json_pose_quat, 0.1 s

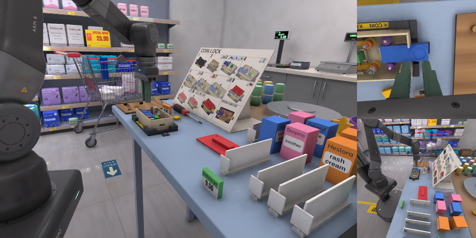R 365 330 77, 0 0 -100, -38 92 -1, 16. Base. Camera 370 -440 266, 14 93 -33, 99 -14 3
{"arm": {"position": [0.365, 0.330, 0.077], "rotation": [0.000, -0.196, 0.981, -0.002], "gripper": 0.016}, "base": [0.000, 0.000, 0.000]}

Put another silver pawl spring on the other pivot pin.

{"arm": {"position": [0.338, 0.373, 0.076], "rotation": [0.000, -0.209, 0.978, 0.001]}}
